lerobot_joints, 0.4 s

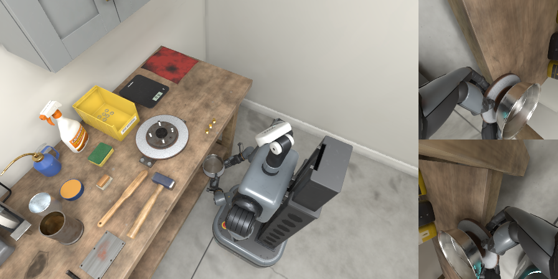R joints 5 51 -81 72 53 33 143, 362 -252 251, 53 85 1, 32 -19 -93, 9, tips 17 34 124, 25 63 125, 6 56 125, -13 52 121. L joints -6 -2 -53 55 7 3 140, 360 -143 253, 35 -94 0, -34 -13 93, 9, tips 17 -36 123, 25 -65 125, 6 -57 125, -13 -54 121. Torso joints 331. Camera 55 490 1827, 26 -47 -84, -87 -49 0
{"right_j1.pos": 5.3, "right_j2.pos": 51.2, "right_j3.pos": -80.7, "right_j4.pos": 71.6, "right_j5.pos": 52.9, "right_j6.pos": 33.2, "right_j7.pos": 143.0, "right_grip.pos": 9, "right_thumb_x.pos": 17.2, "right_thumb_y.pos": 34.2, "right_thumb_z.pos": 123.9, "right_index_x.pos": 24.9, "right_index_y.pos": 62.8, "right_index_z.pos": 125.3, "right_middle_x.pos": 5.6, "right_middle_y.pos": 55.6, "right_middle_z.pos": 124.7, "right_ring_x.pos": -13.0, "right_ring_y.pos": 52.3, "right_ring_z.pos": 120.8, "left_j1.pos": -6.3, "left_j2.pos": -2.1, "left_j3.pos": -52.8, "left_j4.pos": 54.8, "left_j5.pos": 6.7, "left_j6.pos": 3.1, "left_j7.pos": 140.1, "left_grip.pos": 9, "left_thumb_x.pos": 16.9, "left_thumb_y.pos": -36.1, "left_thumb_z.pos": 123.3, "left_index_x.pos": 25.1, "left_index_y.pos": -64.9, "left_index_z.pos": 125.0, "left_middle_x.pos": 5.6, "left_middle_y.pos": -57.4, "left_middle_z.pos": 125.2, "left_ring_x.pos": -13.1, "left_ring_y.pos": -53.6, "left_ring_z.pos": 121.3, "t1.pos": 330.8}

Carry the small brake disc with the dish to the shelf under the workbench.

{"right_j1.pos": 4.5, "right_j2.pos": 52.7, "right_j3.pos": -81.5, "right_j4.pos": 71.6, "right_j5.pos": 52.3, "right_j6.pos": 34.6, "right_j7.pos": 143.8, "right_grip.pos": 15, "right_thumb_x.pos": 17.1, "right_thumb_y.pos": 31.3, "right_thumb_z.pos": 122.9, "right_index_x.pos": 24.9, "right_index_y.pos": 65.8, "right_index_z.pos": 125.3, "right_middle_x.pos": 5.6, "right_middle_y.pos": 58.6, "right_middle_z.pos": 124.7, "right_ring_x.pos": -13.0, "right_ring_y.pos": 55.3, "right_ring_z.pos": 120.8, "left_j1.pos": -6.3, "left_j2.pos": -2.3, "left_j3.pos": -52.6, "left_j4.pos": 54.4, "left_j5.pos": 6.7, "left_j6.pos": 3.2, "left_j7.pos": 139.9, "left_grip.pos": 20, "left_thumb_x.pos": 16.8, "left_thumb_y.pos": -29.8, "left_thumb_z.pos": 123.4, "left_index_x.pos": 25.3, "left_index_y.pos": -69.4, "left_index_z.pos": 124.8, "left_middle_x.pos": 5.6, "left_middle_y.pos": -65.9, "left_middle_z.pos": 125.0, "left_ring_x.pos": -14.3, "left_ring_y.pos": -62.2, "left_ring_z.pos": 121.3, "t1.pos": 330.5}
